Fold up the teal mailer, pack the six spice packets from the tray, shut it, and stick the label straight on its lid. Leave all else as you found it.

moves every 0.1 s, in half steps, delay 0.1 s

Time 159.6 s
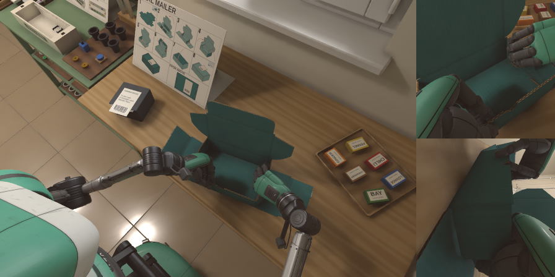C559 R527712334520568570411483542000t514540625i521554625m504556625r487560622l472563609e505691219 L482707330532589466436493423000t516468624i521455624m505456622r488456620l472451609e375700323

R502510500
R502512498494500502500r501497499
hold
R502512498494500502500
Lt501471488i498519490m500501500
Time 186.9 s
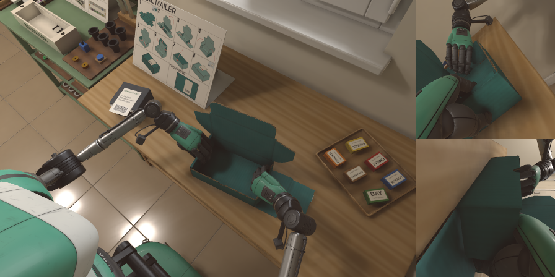C559 R526713334526567570410491542000t515540625i521553625m504553625r488554622l473555609e505691217 L469714355523596487420527554004t515447622i521428624m504428623r488429621l472425609e371689339

L498530502493500492500m500500501r500501500
L498532502493500492500t502486494
Ll500502500
hold
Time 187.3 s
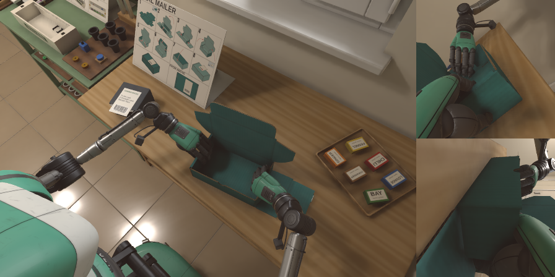C559 R526713334526567570410491542000t515540625i521553625m504553625r487554622l473555609e505691217 L469715355528595484422532554007t516448622i521425624m504427624r487429621l472423609e370690338

hold
Rt502509497i500495498m500498499r500498499l501498499 Lt503477488i500514498m500504499r500503500
Rt500499500i500499500m500499500r500500501l500501500 Lt504470482i500518497m500506498r500504499l501504500
Ri500501500m500501500r500501500 Li500518497
Rt500499500i500502500m500502500r500502500l500502500
Rt501499500i500503500m500503500r500503499l500502500
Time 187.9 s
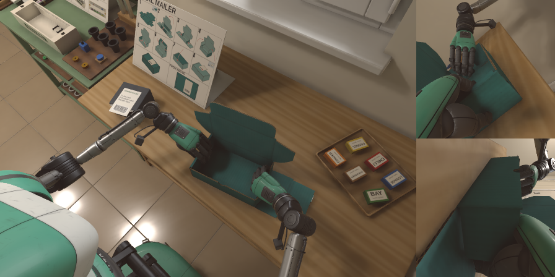C559 R526713334526567570410490542001t514538625i521553625m504554625r487554622l472556610e505691217 L469715355527595484422531554004t516447622i521426623m504429624r487429621l473423609e370690338

Rt501498500i500503500m500503500r500503500l500503500
Rt501491499i500508500m500508500r500508500l499509500
Rt501485498i500513500m500513500r501510500l500510500
Rt501485498i500512500r501510500l500508500
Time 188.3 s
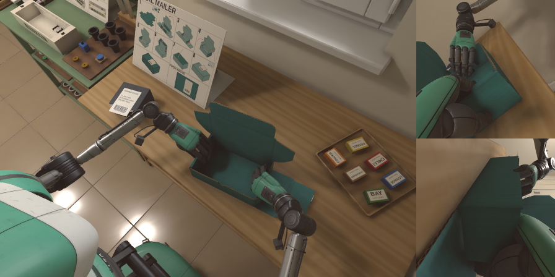C559 R526713333525567569410490543008t515534625i521558625m504558625r487559622l472560610e505691217 L469715355527595484421531553004t516447622i521427623m504429624r487429621l473423609e370690338

Rt500493500m500507500r500508500l501508500
Rt500499501
L500530500496500496500
Rt500502500
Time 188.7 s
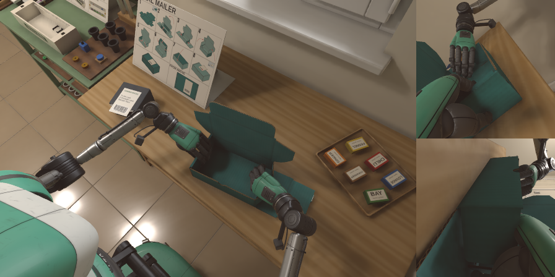C559 R526713333525568569410490542033t515522624i521569625m504570625r487570622l473571610e505691217 L469715355527595484421531553004t516447622i521427623m504429624r487429621l473423609e370690338

hold
hold
hold
R502506504 L500528500
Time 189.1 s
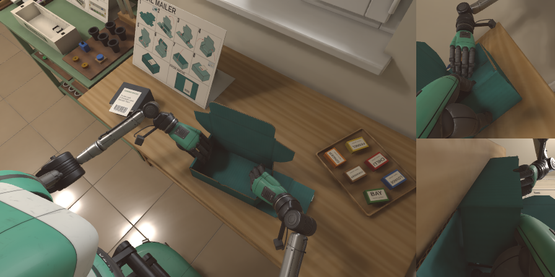C559 R526713333525568569410490542031t515523624i521569625m504570625r487571622l473572610e505691217 L469715355527595484422531554004t516447622i521427623m504429624r487429621l473423609e370690338

R502504504 L500524500498500498500
R502504504 L502520500498500500500
R502502504 L502516498498500502500
R502500504 L502512498
R502500502 L504508498500500500500
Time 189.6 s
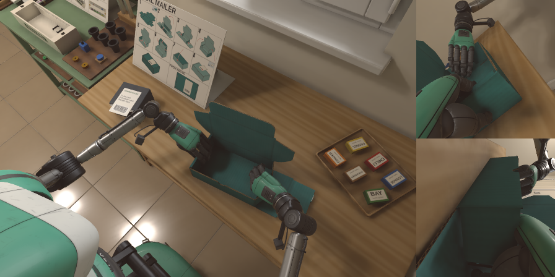C559 R526713334525568569410490542031t515523624i521569625m504570625r487571622l473572610e505691217 L469715355525596485421529554004t515447622i521427624m504429624r487429621l473424609e370689339

R502500502 L504506498500500500500
hold
hold
hold
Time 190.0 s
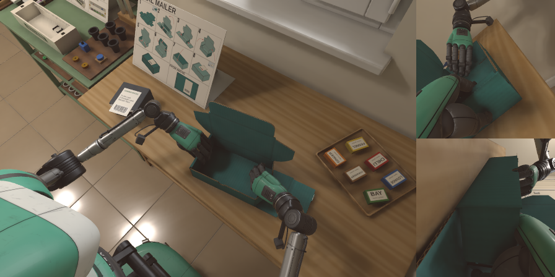C559 R527712334525567570410490542031t515523624i521569625m504570625r487571622l473572610e505691217 L469715355524596486421528554004t516447622i521428624m504429624r487429621l473425609e370689339

hold
hold
R500504500
R500506500
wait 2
R502502502 Lt505470481l499502500
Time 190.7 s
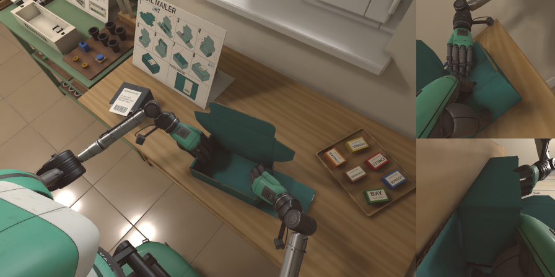C559 R527713334525567570410490542031t515523624i521569625m504570625r487571622l473572610e505691217 L469715355524596486421528554004t516447622i521428624m504429624r487429621l473425609e370689339

R500496500
R498468496
R497436490
R501418482
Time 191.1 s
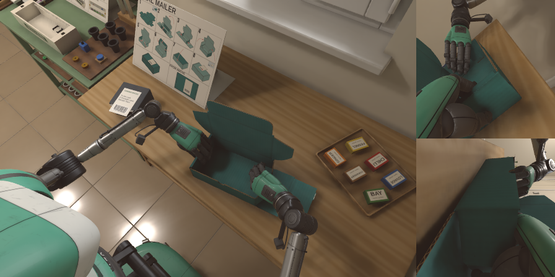C559 R526708333525567570410490542031t515523624i521569625m504570625r487571622l473572610e506691217 L470715355524596486421528554003t516446622i521427624m504428624r487429621l472427609e370689339

R506418471498500502500 Lt504472482i499517496m500506498r501504499
R515438461491502509500
R523462454481506517500 L500506500
R531492454470512530500 L501506508500506500500
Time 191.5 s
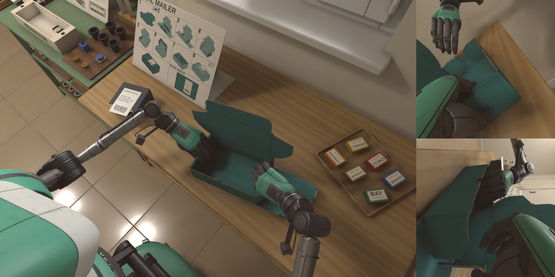C559 R528693326523571566411488544031t515523624i521570625m504570625r487571622l473572610e511686213 L470715355525596485421529554003t516446622i521427624m504428624r488429621l472427609e370689339

R533516455461516541500 L499506516500510502500
R535528457457518545500 L500504522500512502500
R533532455455516545500 L500504522500514500500t504472483i500519495m500507498
R533534455453516546500 L498504520498514500500
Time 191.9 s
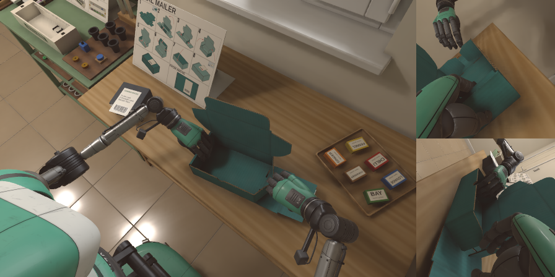C559 R534697315505591541423477559031t515523624i521570625m504570625r487571622l473572610e515681213 L470715358523596483425528560003t516446622i521427624m504428624r488430621l472427609e373688340

R533532459457516541500 L498502520500514500500
R520520474474510524500 L500502522500514500500
R505506492491504509500 L500500522500514500500
hold
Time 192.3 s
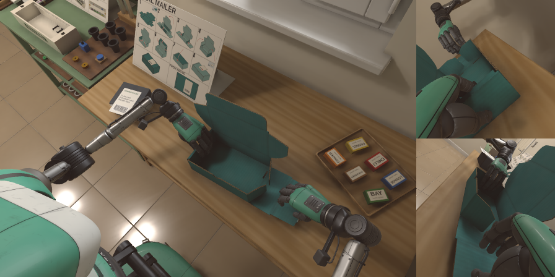C559 R539703307484597518434476571031t515523624i521570625m504570625r487571622l473572610e518678217 L469715362521596480432529567003t516446622i521427625m504428624r488430621l472427609e378685343

hold
hold
hold
hold
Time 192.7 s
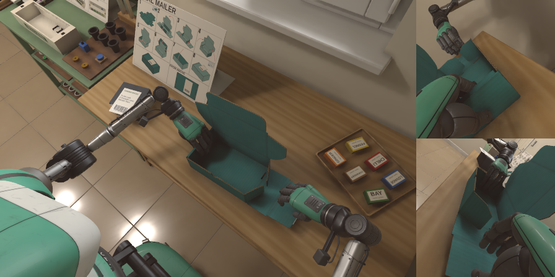C559 R539702307484597518435476572031t515523624i521570625m504570625r487571622l473572610e518677217 L469715363521596480433529569003t516446622i521427624m504428624r488430621l472427609e380684344

hold
R500498500
Lt502472482r500503500
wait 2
Rt500499501i500502501
Rt500492502i499511502m500493496r501495498l500499499
Rt500479502i497523502m501478478r501478485l503486495
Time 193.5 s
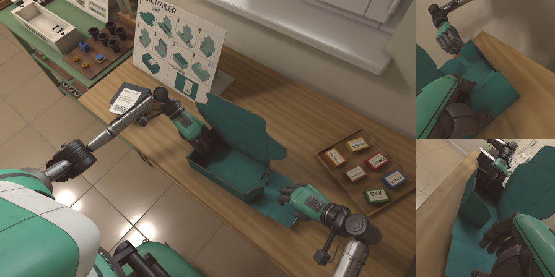C559 R539702307484597518435476572032t515523625i521571626m504570625r487570622l473572610e518677217 L469715363521596480433529568003t516446622i521427624m504428624r488430621l472427609e380684344

Rt500470499i495530498m501477463r502472467l506471481
Rt500473497i497524497m499483460r502476453l506470463
Ri496515496r502491461l502482458
Ri497506498m501498489r501498482l501495474
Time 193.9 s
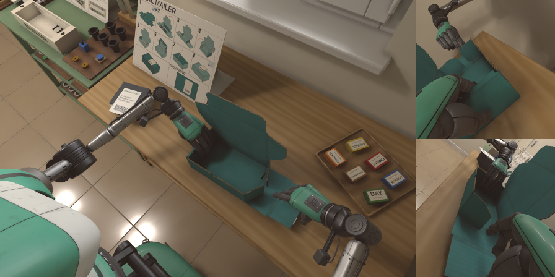C559 R539702307484597518435476572066t515492624i517603625m505544584r490539580l478539581e518677217 L469715363521596480433529568003t516446622i521427624m504428624r488430621l472427609e380684344

Rm501499494r500500496
Rm501500496r500501497l501501496
Rl501501496
R504504500500498500500t500505501i500489502m500501499 L500500500500502502500
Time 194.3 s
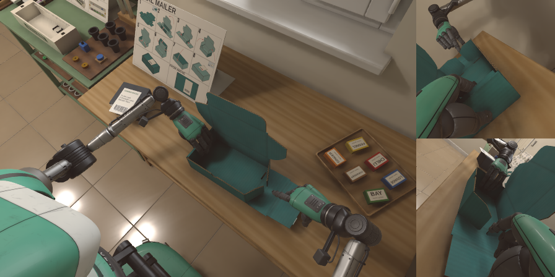C559 R539702307484597518435476572071t515488623i515606623m506543575r490540568l479539562e518677217 L469715363521596480433529568003t516446622i521427624m504428624r488430621l472427609e380684344

R510508501500494500500t500510501i500488502l500500499 L500500500504500506500t502473483m501506498r500503500
R516512501500492500500t500512501i500487501 L502502500506500506500
R518514501500492500500t500511499i500488492 L502502500504500506500
R518514503500492500500t500510494i500489488 L502502498505500508500r500501500
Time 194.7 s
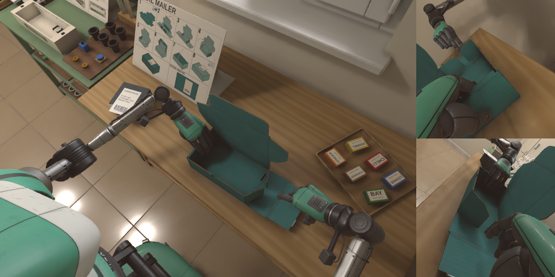C559 R541704307483597518432475569053t515499624i515592625m506544575r490540566l479539560e519677219 L469715363517597483432524570003t516446622i521427624m504428624r488430622l472427609e380683345

R516514503500492500500t500512486i501489483 L502504498507500508500
R516514503500492502500t501511484i500497492 L502504500507500508500
R518514501500492502500t500504491i501497494 L500504500505500508500
R514510501500494500500t499501498i500500499 L500504500504500506500
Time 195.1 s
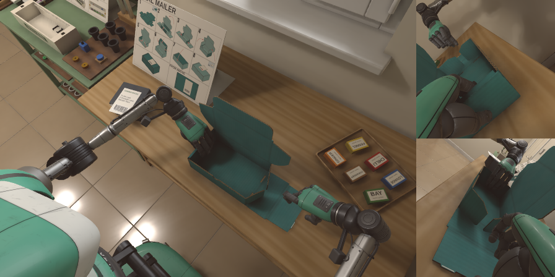C559 R545707307480597517428474564033t516514610i515579610m506544575r490540566l479539560e520675225 L469714363512598487431518570003t516445622i521427624m505428624r488429622l472427609e381682346

R506504502t500505500i501494499m500500498r500500499l500500499 L500506500502500504500
Rt500502497i500499499m500500499r500499500l500500499
Rt500505500i500495499r500500499
Rt500499498i500502499m500500501r500500501l500500501 L500506500
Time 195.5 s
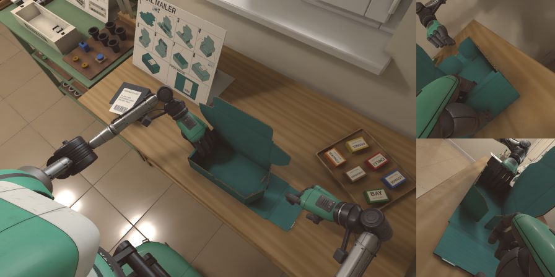C559 R546708307480597516426474563028t516517608i516576608m506544573r490540566l479539559e520674227 L469714363510599488431515570003t516445622i521427624m505428624r488429622l472427609e382682346

Rl500500501 Lt499500500i500485500m500489500r500487500l503498501
Lt499500500i499484500m501485502r501484501l503491500
Lt500501500i498484500m501484502r502484501l503490499
Lt500501500i498484498m501484501r500484499l502487498
Li500491500m500487499r499486499l500491499
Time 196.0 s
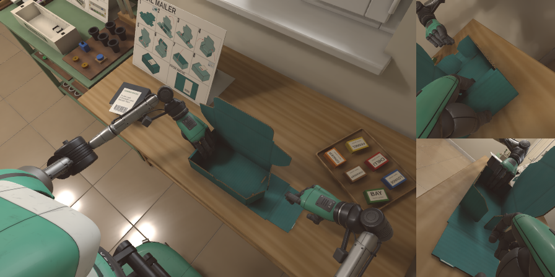C559 R546709307481597516427475563030t516516607i516577607m506544574r490540566l478539560e520674227 L469715363510599488431515570017t515445622i520412625m505414626r488414623l475420609e382682346

Li501496501m500490498r499491499l499495500
Li502500501m500496498l498497500
Li501500501l498496499
Ll499496499
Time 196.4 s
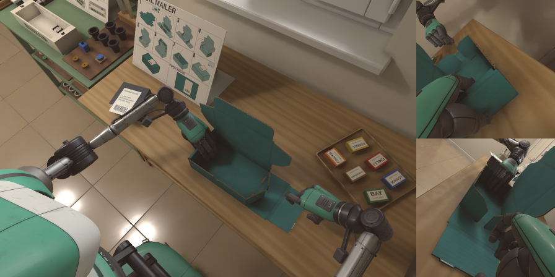C559 R546708307481597516427475563030t516516607i516577607m506544574r490540566l478539560e520674227 L469715363510599489431515571029t516446622i520403625m505401624r488401622l475410608e382682346

Ll499496499
hold
Ll499497499
Ll499497499
Ll499497499
Ll500498499
L498498498
hold
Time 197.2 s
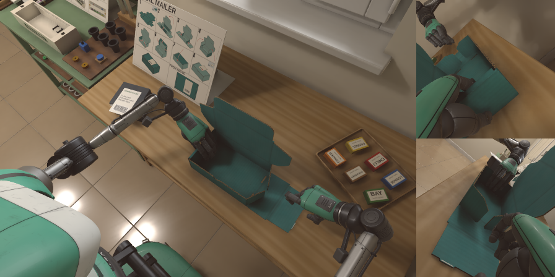C559 R546708307481597516427475563030t516516607i516577607m506544574r490540566l478539560e520674227 L469715363510599489431515571029t516446622i521402625m505401624r488401622l472402606e382682346

hold
Lm499500501l499498499
Li500499500
Lt499508501
Lt500509500m499501501
Lt499514502
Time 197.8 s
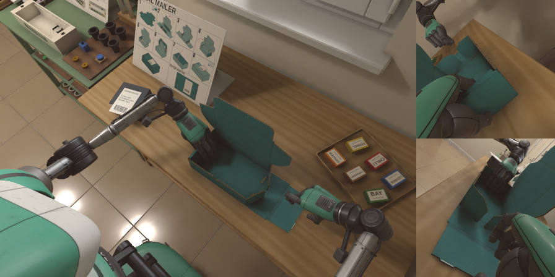C559 R546708307480597516427475563030t516516607i516577607m506544574r490540566l478539560e520674227 L469715363510599489431515571033t515449622i521401625m505401624r488401622l473403606e382682346

Lt496528505
Lt495531504
Lt495530502
Lt496525498
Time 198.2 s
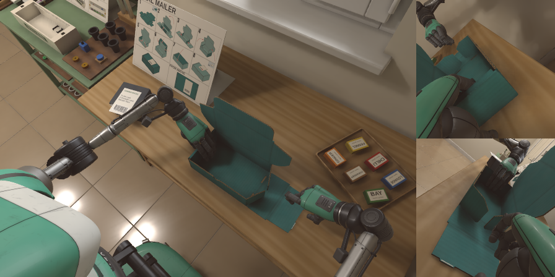C559 R546708307480597516427475563030t516516607i516577607m506544574r490540566l478539560e520674227 L469715363510599489431515571062t511479626i521401625m504402625r488401622l473403606e382682346

Lt497519497
hold
Lt499505499
hold
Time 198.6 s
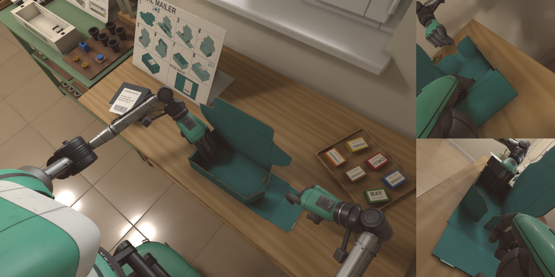C559 R546708307481597516427475563030t516516607i516577607m506544574r490540566l478539560e520674227 L469715363510599489431515571084t507501624i521401625m504402625r488401622l473403606e382682346

hold
R498518500 L507494489507496508500
R496534500502502500500 L517490481515492515500
R496538498 L520488478517492517500
R496534498 L520486478517492517500
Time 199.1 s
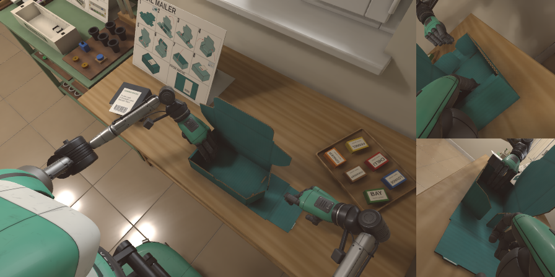C559 R546712307481597517427474563030t516516607i516577607m506544574r490540566l478539560e519675227 L471714361505600494428507569084t507501624i521401625m504402625r488401622l472403606e382682346

R498528500 L518488479517490517500
R498524500 L516490479515490515500
R498514500 L513496483511494513500
L511506489509496509500
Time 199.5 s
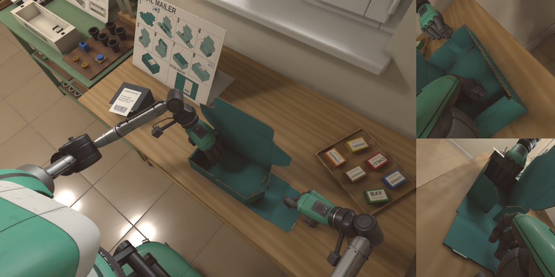C559 R546718307481597518427474563029t516516607i516577607m506544574r490540566l478539560e518676227 L474712357492600506424490564084t507501624i521401625m504402625r488401622l472403606e386680347

L508518495
L502522500
L500514502
hold
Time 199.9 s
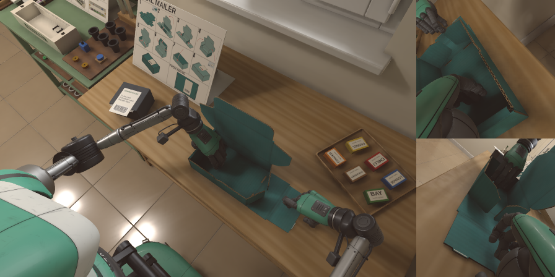C559 R546718307482597517427475564029t516517607i516577607m506544574r490540566l478539560e518677227 L476715356488599510423484562084t507501624i521401625m504402625r488401622l472403606e388680347

hold
R494508506t501498500 L500510502m500499501
R489506513t501498501 L500512502
R485506515 L500512502m500497501
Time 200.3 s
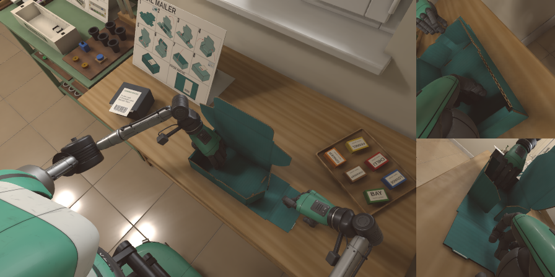C559 R545718308482597517427475564029t516516607i516577607m506544574r490540566l478539560e518677227 L476715355489599510423486562084t507501624i521401625m504403625r488401622l472403606e388680346

R485506513 Lm500496502
R485506513 L498512502m500495501
R485506511 Lm499494501
R489506509 Lm499493501
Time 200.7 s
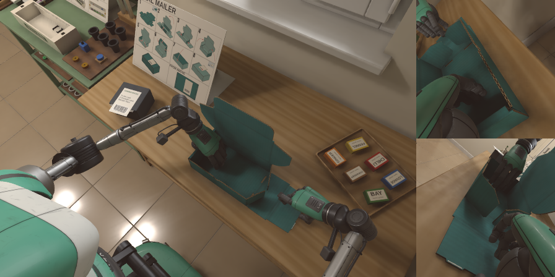C559 R543717310482597517427475564031t516514608i516578607m506544574r490540566l478539560e517677228 L476715356490599509423486562084t507501624i521401625m505403625r488401622l472403606e388680346

R490506507t501502499 Lm498491500
R492500507t501503499 Lm498490500
R492496505t501504499 Lm497488499
R492488505e504496496 Lm497486498
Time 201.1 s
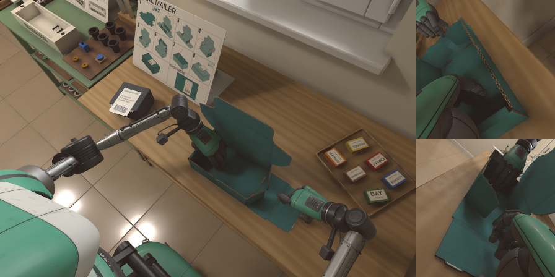C559 R542717310482597517427475564032t516513608i516577607m506544574r490540566l478539560e517678228 L476715356490599509423486562084t507501624i521401625m504403626r488401622l472403606e388680346

R492482507t501505498e506494496 Lm497485498
R491474509502500504500t500505498 Lm498487498
R487470511504500506500 Lm499489499
R481462515507500508500t499505497
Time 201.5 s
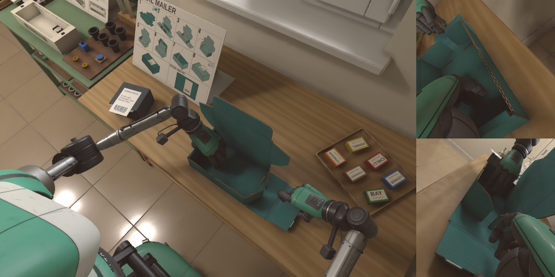C559 R541713311480596518428473564031t517515608i516577607m506544574r490540566l478539560e518677227 L476715356490599509423486562087t507501624i521401625m502397624r488401622l472403606e387681346

R479460518507498510500 Lm499491499
R483474513505498508500 Lt502500500m499491499
Rt499502499 Lt504500500m499491498
Rt499500499 Lt505500500m499490498
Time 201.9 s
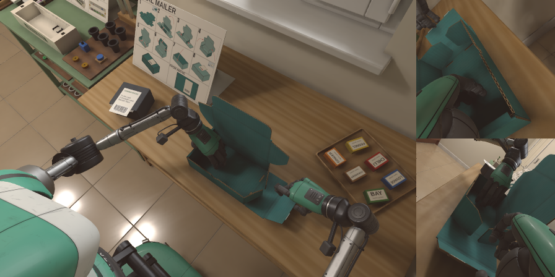C559 R538706313476595522428468562027t516519606i516578607m506544574r490540566l478539560e518676227 L476715356490599509423486562089t508501624i521401625m502393623r488401622l472403606e387681346

Rt499499500 Lt501500500m499490498
R496500504 Lt498500500i501500500m499495499
R498488500502502502500t499498500 L498514502t497500500i501499499
R504484494502502504500 Lt499500500i501498499
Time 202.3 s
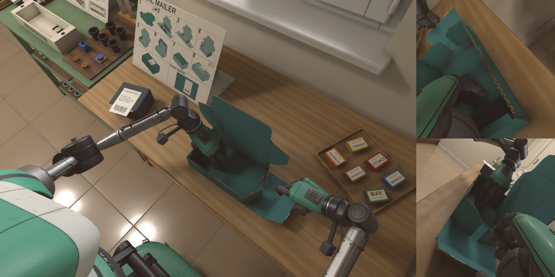C559 R538705313476595522429467562028t516518606i516578607m506544574r490540566l478539560e518677227 L476715356490599509423487562094t510502624i521402625m500382621r488401622l472403606e388681346

R522526478t500498500 L498514500t502500501i501498500
R538570469 Lt500500501i501500501
R527570480t501499500 Lt498500500i500502502
R504542500 Lt499499500i500502501
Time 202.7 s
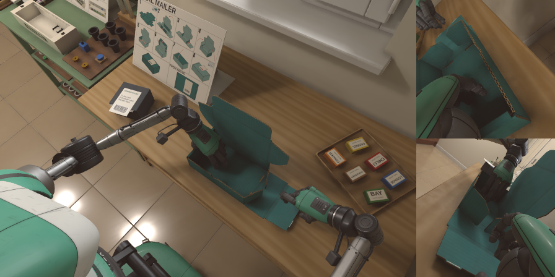C559 R543713308474594523430466562029t516517607i516578607m506544574r490540566l478539560e518677226 L476715356490599509423487562096t510503624i521401625m500381621r488401622l472403606e388681346

R487518513t500499500 Lt503498499
R479506518 Lt507497499
R475502520 Lt508497499
R476502522 Lt501501500
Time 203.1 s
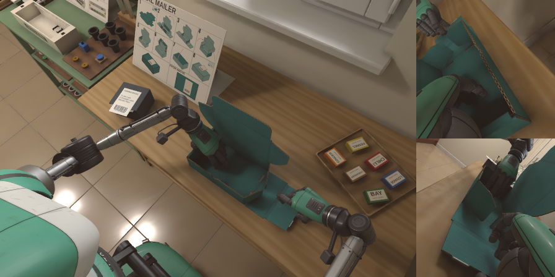C559 R540717311475594523430466562030t516516607i516578607m506544574r490540566l478539560e517679227 L476715356490599509423487562093t513500624i521403626m500381621r488401622l472403606e388681346

R479500520 Lt494502501
R485494513502502502500
R491478509504500504500 Lt495500500
R496462506507500508500 Lt499499500
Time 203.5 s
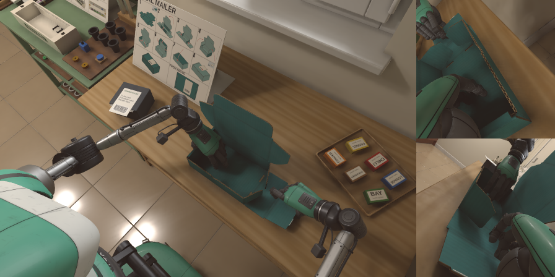C559 R536716314474594524430465562030t516516607i516578607m506544574r490540566l478539560e515680227 L476715356490599509423487562096t510503624i521402626m500381621r488401622l472403606e388681346

R493456509509500509500 Lt502499500
R491458509509500509500t500501500 Lt505499500
R487460511509500511500 Lt508499500
R485460513509500511500 Lt506500500
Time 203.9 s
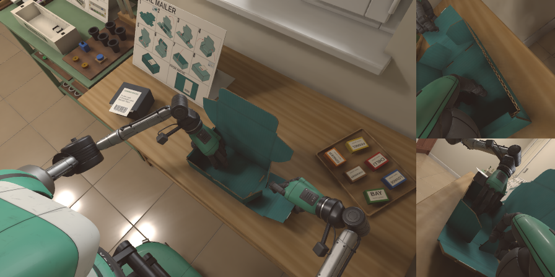C559 R534706316468590529433457560030t516516607i516578607m506544574r490540566l478539560e515680227 L476715356490599509423487562094t512501624i521402626m500381621r488401622l472403606e388681346

R483462515509500511500 Lt497500500
R483464515509500511500e500500502 Lt492500500
R489476511507500508500 Lt492500500
Rt500501499
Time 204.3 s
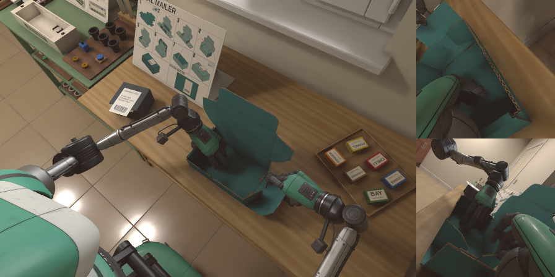C559 R530698319461585535436448557030t516516608i516578607m506544574r490540566l478539560e515681228 L476715356490599508423487562094t511501624i521403626m500381621r488401622l472403606e388681346

Lt500501500
Lt504500500
R500500502t500501499 Lt507500500
R492492507502500504500 Lt508500500
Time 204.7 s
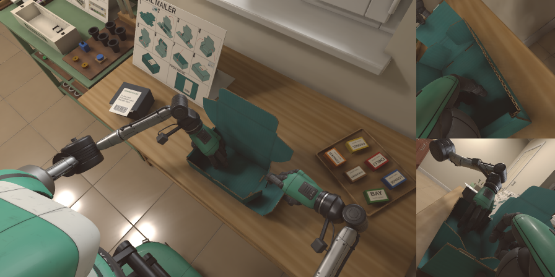C559 R530698319461585536437447556030t516516607i516578607m506544574r490540566l478539560e515681228 L476715356490599509423487562095t511502624i521403626m500381621r488401622l472403606e388681346

R487484511504500506500
R483482513506500506500 Lt496499500
R483482515506500506500 Lt492499500
R483484515504500506500 Lt492499500
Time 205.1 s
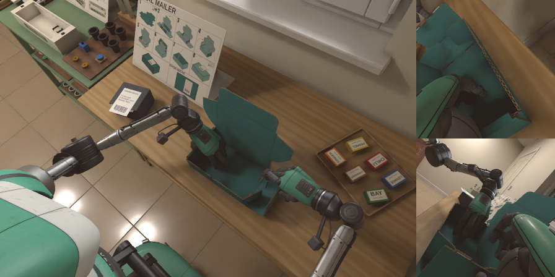C559 R527694322458582539439442554029t516516607i516578607m506544574r490540566l478539560e514681229 L476715356490599509423487562095t514502624i521403626m500381621r488401622l472403606e388681346

R481484515502500506500 Lt495499500
R481486517502500504500 Lt499500500
R483488515502500504500 Lt503500500
R491492509t500499500 Lt507500500
